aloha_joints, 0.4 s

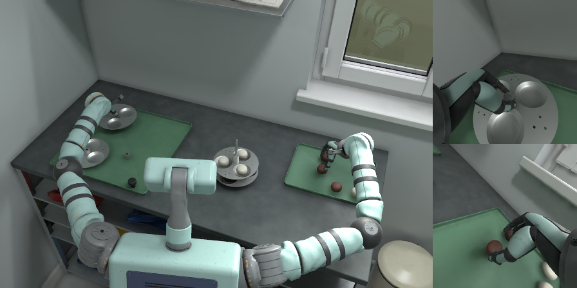R joints 66 88 -22 77 126 -83 29, 644 -431 59, -4 29 -96, 99 13 0, 36, tips 13 6 105, 13 73 106, 6 36 62. L joints 100 64 -55 51 84 -71 87, 820 395 63, 34 -34 -88, -71 -71 0, 9, tips 13 -22 104, 13 -51 105, 5 -37 56. Torso joints 65. Base. Camera -476 -177 1155, 73 9 -68, 12 -99 0
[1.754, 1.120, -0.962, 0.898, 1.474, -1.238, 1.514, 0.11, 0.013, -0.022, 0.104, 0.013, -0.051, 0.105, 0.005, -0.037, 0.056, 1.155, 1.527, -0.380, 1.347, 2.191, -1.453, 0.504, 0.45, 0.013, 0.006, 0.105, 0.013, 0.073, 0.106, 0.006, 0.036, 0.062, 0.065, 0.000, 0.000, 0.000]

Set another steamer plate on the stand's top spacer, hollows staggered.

[1.778, 1.242, -0.982, 1.300, 1.550, -1.383, 1.739, 0.00, 0.014, -0.033, 0.102, 0.015, -0.040, 0.102, 0.005, -0.037, 0.053, 1.153, 1.523, -0.381, 1.346, 2.188, -1.450, 0.502, 0.46, 0.013, 0.006, 0.105, 0.013, 0.073, 0.106, 0.006, 0.036, 0.061, 0.066, 0.000, 0.000, 0.000]
